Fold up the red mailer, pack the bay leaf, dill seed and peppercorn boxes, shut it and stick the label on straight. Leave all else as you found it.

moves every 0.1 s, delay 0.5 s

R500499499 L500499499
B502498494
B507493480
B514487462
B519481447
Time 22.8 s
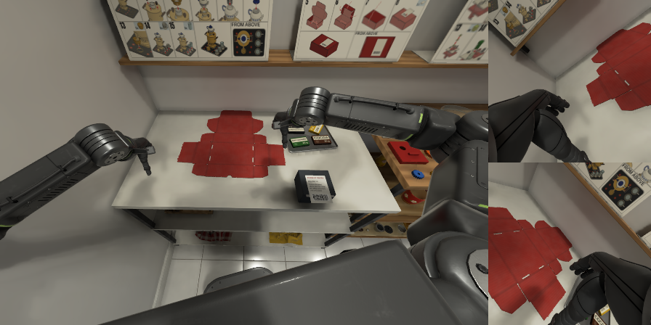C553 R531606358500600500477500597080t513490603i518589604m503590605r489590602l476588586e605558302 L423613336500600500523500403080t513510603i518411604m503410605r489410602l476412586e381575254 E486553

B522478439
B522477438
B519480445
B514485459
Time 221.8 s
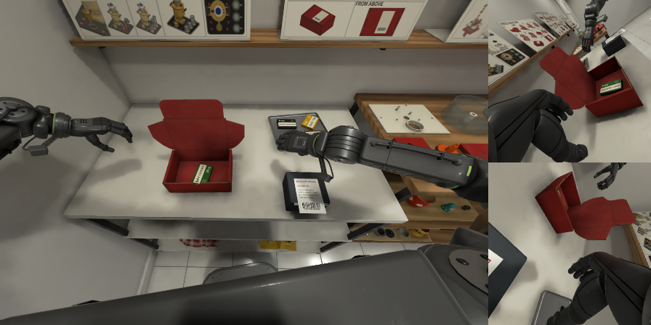C554 R546612346520582553406500535070t513498605i517581605m503580605r489581602l477582589e621565275 L403602340521597511415524453048t512491604i518430605m503430605r490429602l477428592e374559253 E492554

R536507579501507499500
R535507579501507499500
R534509577501507499500e458511547
R529516569501507499500
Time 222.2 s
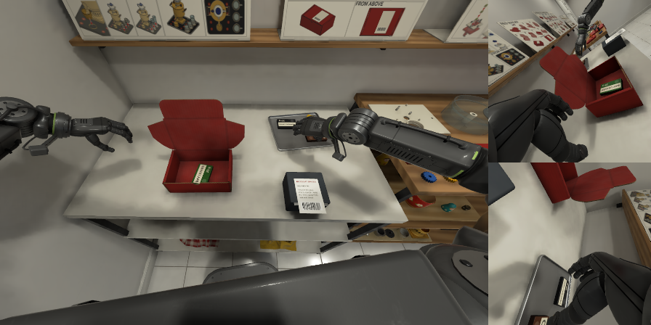C554 R560614366523583551409500542070t513498605i517581605m503580605r489581602l477582589e618566279 L403602340521597511415524453048t512491604i518430605m503430605r490429602l477428592e374559253 E492554

R524524557
R516529538501504499500
R508529521
R503521508
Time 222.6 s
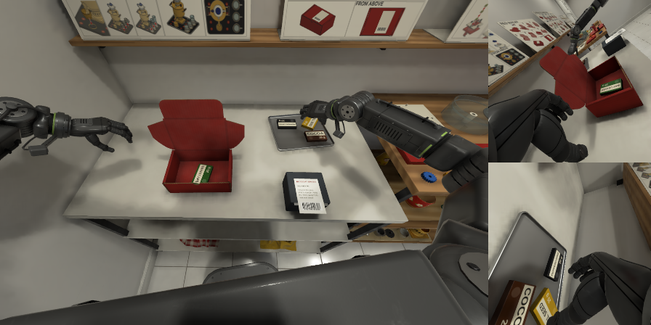C554 R572617391527583549413500548070t513498605i517581605m503580605r489581602l477582589e609570291 L403602340521597511415524453048t512491604i518430605m503430605r490429602l477428592e374559253 E492554

R500513502
hold
hold
hold
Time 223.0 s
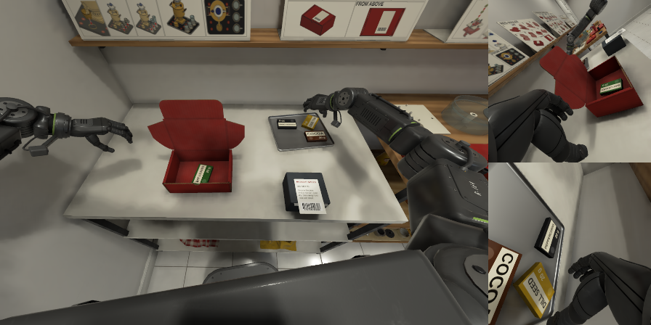C554 R579624405530583548415500553070t513498605i517581605m503580605r489581602l477582589e597574301 L403602339521597511415524453048t512491604i518430605m503430605r490429602l477428592e374559252 E492554

hold
hold
hold
R499498498
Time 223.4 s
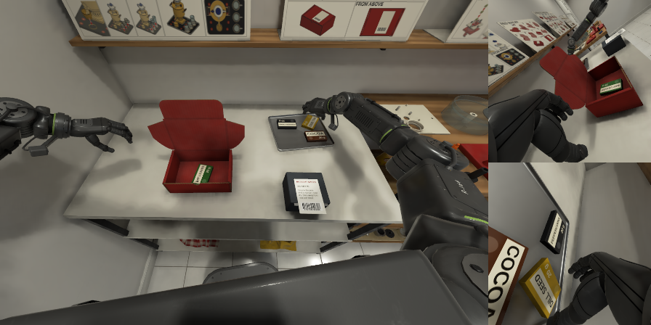C554 R579628406530582548415500553070t513498605i517581605m503580605r489581602l477582589e595576302 L403602340521597511415524453048t512491604i518430605m503430605r490429602l477428592e374559252 E492554

R498498498
hold
hold
R500499499
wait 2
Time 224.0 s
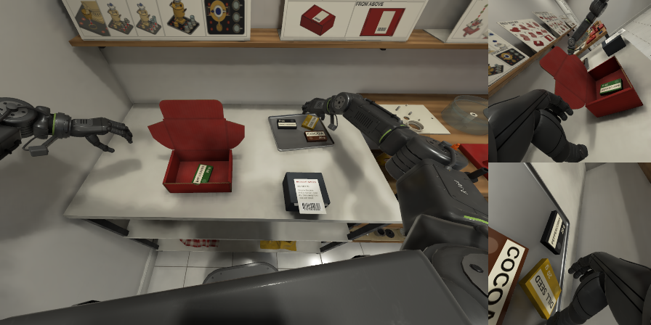C554 R578628406530582548415500553070t513498605i517581605m503580605r489581602l477582589e595576302 L403602340521597511415524453048t512491604i518430605m503430605r490429602l477428592e374559252 E492554

hold
R500510499
R500520500
R500526500
R500525500
R500520498
R500514498501500500500
